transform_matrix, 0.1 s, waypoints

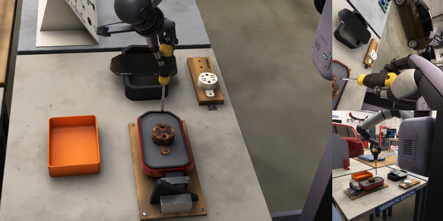R 457 -69 269, -27 15 -95, -48 -88 0, 26, tips 13 17 105, 21 55 105, 5 56 104, -8 36 46. Base. Camera 665 871 969, -17 -73 -67, -98 18 6
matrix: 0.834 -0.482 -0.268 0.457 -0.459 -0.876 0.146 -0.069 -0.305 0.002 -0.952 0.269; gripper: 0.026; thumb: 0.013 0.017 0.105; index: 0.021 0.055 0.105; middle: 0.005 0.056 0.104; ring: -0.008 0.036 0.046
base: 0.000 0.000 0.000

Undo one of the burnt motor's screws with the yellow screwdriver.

matrix: 0.197 -0.978 -0.075 0.457 -0.932 -0.210 0.296 -0.072 -0.305 0.011 -0.952 0.266; gripper: 0.011; thumb: 0.016 0.045 0.095; index: 0.019 0.042 0.100; middle: 0.005 0.045 0.101
